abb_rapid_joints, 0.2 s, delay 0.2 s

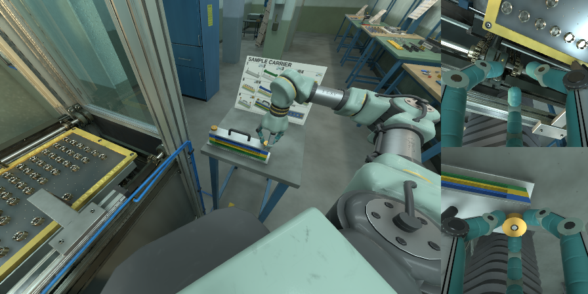R joints 81 76 -77 118 -128 117 -17, 386 -399 98, 0 1 -100, -94 -34 0, 25, tips 0 -20 146, 18 9 146, -17 10 146. L joints 120 82 -96 111 -134 144 -25, 349 470 225, 0 0 -100, 100 2 0, 32, tips 0 24 147, 21 -12 147, -20 -12 147. Torso joints 397. Base. Head -27 47. Camera 96 -36 532, 61 -31 -73, -45 -89 0
T_ROB_R: MoveAbsJ [81.2,76.0,-76.7,118.4,-128.5,116.5,-16.6], vmax, fine, tool0;
T_ROB_R: g_MoveTo 24.6;
T_ROB_R: Set_thumb [0.0,-20.4,146.2];
T_ROB_R: Set_index [18.2,9.4,146.2];
T_ROB_R: Set_middle [-17.3,10.3,146.0];
T_ROB_L: MoveAbsJ [120.5,82.4,-96.3,110.5,-134.1,143.9,-25.4], vmax, fine, tool0;
T_ROB_L: g_MoveTo 31.8;
T_ROB_L: Set_thumb [0.0,24.3,146.8];
T_ROB_L: Set_index [20.8,-11.8,147.0];
T_ROB_L: Set_middle [-20.5,-11.6,146.8];
Set_torso [397.2];
Set_base [0.0,0.0,0.0];
Set_head [-26.8,47.0];

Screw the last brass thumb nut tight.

T_ROB_R: MoveAbsJ [81.2,76.1,-76.7,118.3,-128.4,116.5,-14.7], vmax, fine, tool0;
T_ROB_R: g_MoveTo 9.9;
T_ROB_R: Set_thumb [0.0,-13.6,143.3];
T_ROB_R: Set_index [9.2,7.4,143.3];
T_ROB_R: Set_middle [-11.3,5.3,143.0];
T_ROB_L: g_MoveTo 31.4;
T_ROB_L: Set_index [20.8,-11.7,147.0];
T_ROB_L: Set_middle [-19.9,-11.1,146.0];
Set_base [-0.1,0.1,0.0];
